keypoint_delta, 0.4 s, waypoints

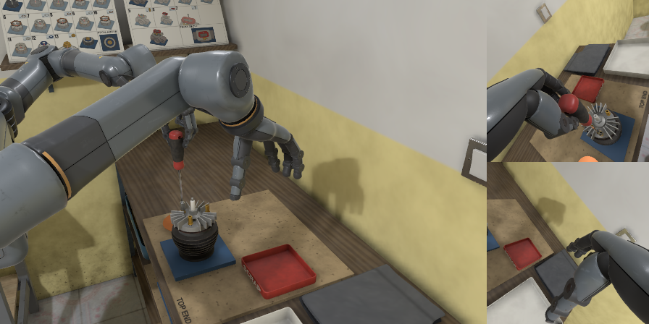R 23 320 602, 0 100 1, 68 0 74, 96, tips 17 -13 122, 29 106 123, 6 107 125, -18 107 121. L -174 389 948, -2 99 -12, -97 1 23, 18, tips 17 -30 123, 26 -70 125, 6 -58 122, -14 -43 56. Base. Camera 738, -1 43 90, 100 2 0

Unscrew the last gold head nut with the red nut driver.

R500500500t500500500i500500500m500500500r500500500 L499498485517501511486502547t501488497i499512497m500501500r500500500 B500500500
